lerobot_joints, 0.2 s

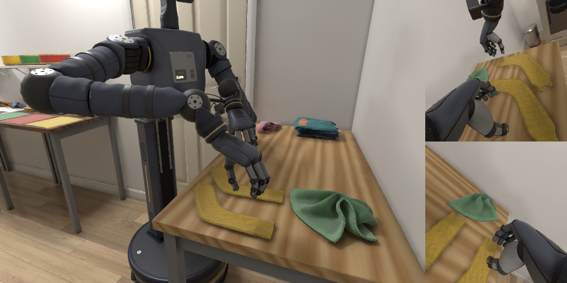R joints 63 59 -77 106 50 -49 38, 572 -235 893, 7 2 -100, 94 32 7, 33, tips 15 23 124, 21 71 125, 4 71 125, -13 72 122, -28 74 109. L joints 29 11 -56 122 9 -92 34, 419 -53 892, 7 -3 -100, -86 50 -7, 67, tips 15 -6 124, 21 -87 125, 4 -89 125, -12 -87 121, -27 -90 109. Torso joints 698. Base. Camera 840 -647 1172, -63 71 -32, 75 66 -2
{"right_j1.pos": 63.1, "right_j2.pos": 58.8, "right_j3.pos": -76.9, "right_j4.pos": 106.2, "right_j5.pos": 49.8, "right_j6.pos": -49.1, "right_j7.pos": 38.0, "right_grip.pos": 35, "right_thumb_x.pos": 14.8, "right_thumb_y.pos": 22.7, "right_thumb_z.pos": 124.3, "right_index_x.pos": 21.1, "right_index_y.pos": 71.2, "right_index_z.pos": 125.0, "right_middle_x.pos": 3.9, "right_middle_y.pos": 71.1, "right_middle_z.pos": 125.2, "right_ring_x.pos": -12.7, "right_ring_y.pos": 72.1, "right_ring_z.pos": 121.6, "right_little_x.pos": -28.0, "right_little_y.pos": 73.5, "right_little_z.pos": 109.1, "left_j1.pos": 28.9, "left_j2.pos": 10.6, "left_j3.pos": -56.1, "left_j4.pos": 121.6, "left_j5.pos": 9.3, "left_j6.pos": -92.0, "left_j7.pos": 34.4, "left_grip.pos": 69, "left_thumb_x.pos": 14.9, "left_thumb_y.pos": -6.1, "left_thumb_z.pos": 124.3, "left_index_x.pos": 20.7, "left_index_y.pos": -86.7, "left_index_z.pos": 125.3, "left_middle_x.pos": 3.9, "left_middle_y.pos": -88.9, "left_middle_z.pos": 125.1, "left_ring_x.pos": -12.5, "left_ring_y.pos": -87.3, "left_ring_z.pos": 121.4, "left_little_x.pos": -27.2, "left_little_y.pos": -90.1, "left_little_z.pos": 108.9, "t1.pos": 697.7, "forward.pos": 0.0, "left.pos": 0.0, "turn_left.pos": 0.0}

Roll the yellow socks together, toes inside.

{"right_j1.pos": 62.9, "right_j2.pos": 56.9, "right_j3.pos": -77.0, "right_j4.pos": 103.2, "right_j5.pos": 49.8, "right_j6.pos": -48.6, "right_j7.pos": 37.3, "right_grip.pos": 35, "right_thumb_x.pos": 15.0, "right_thumb_y.pos": 23.2, "right_thumb_z.pos": 124.4, "right_index_x.pos": 21.0, "right_index_y.pos": 71.2, "right_index_z.pos": 124.9, "right_middle_x.pos": 4.0, "right_middle_y.pos": 70.3, "right_middle_z.pos": 125.1, "right_ring_x.pos": -12.7, "right_ring_y.pos": 72.2, "right_ring_z.pos": 121.6, "right_little_x.pos": -27.9, "right_little_y.pos": 73.0, "right_little_z.pos": 109.1, "left_j1.pos": 29.6, "left_j2.pos": 6.5, "left_j3.pos": -59.3, "left_j4.pos": 118.0, "left_j5.pos": 8.2, "left_j6.pos": -91.3, "left_j7.pos": 34.5, "left_grip.pos": 61, "left_thumb_x.pos": 14.9, "left_thumb_y.pos": -11.1, "left_thumb_z.pos": 124.3, "left_index_x.pos": 20.7, "left_index_y.pos": -81.6, "left_index_z.pos": 125.3, "left_middle_x.pos": 3.9, "left_middle_y.pos": -83.9, "left_middle_z.pos": 125.1, "left_ring_x.pos": -12.5, "left_ring_y.pos": -82.3, "left_ring_z.pos": 121.3, "left_little_x.pos": -27.2, "left_little_y.pos": -86.1, "left_little_z.pos": 108.9, "t1.pos": 697.8, "forward.pos": 0.0, "left.pos": 0.0, "turn_left.pos": 0.0}
